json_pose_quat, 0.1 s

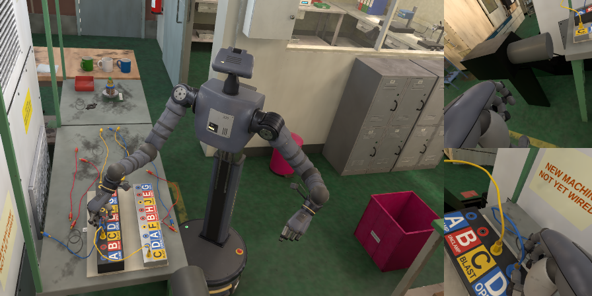R 675 -227 74, 10 23 -97, 94 -34 1, 8, tips 18 31 106, 18 63 108, 6 43 71, -10 40 63, -21 39 57. L 398 461 153, 9 -19 -98, -98 17 -12, 36, tips 15 -12 111, 15 -82 112, 6 -43 74, -10 -40 66, -21 -39 60. Base. Camera 1509 534 1237, -78 -28 -55, -42 89 14
{"right": {"position": [0.675, -0.227, 0.074], "rotation": [0.068, -0.812, -0.570, -0.109], "gripper": 0.008, "thumb": [0.018, 0.031, 0.106], "index": [0.018, 0.063, 0.108], "middle": [0.006, 0.043, 0.071], "ring": [-0.010, 0.040, 0.063], "little": [-0.021, 0.039, 0.057]}, "left": {"position": [0.398, 0.461, 0.153], "rotation": [0.025, 0.634, -0.766, 0.102], "gripper": 0.036, "thumb": [0.015, -0.012, 0.111], "index": [0.015, -0.082, 0.112], "middle": [0.006, -0.043, 0.074], "ring": [-0.010, -0.040, 0.066], "little": [-0.021, -0.039, 0.060]}, "base": [0.000, 0.000, 0.000]}

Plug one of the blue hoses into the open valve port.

{"right": {"position": [0.674, -0.228, 0.079], "rotation": [0.051, -0.816, -0.572, -0.072], "middle": [0.006, 0.044, 0.073], "ring": [-0.010, 0.040, 0.065], "little": [-0.022, 0.040, 0.058]}, "left": {"gripper": 0.035, "ring": [-0.010, -0.041, 0.066]}}
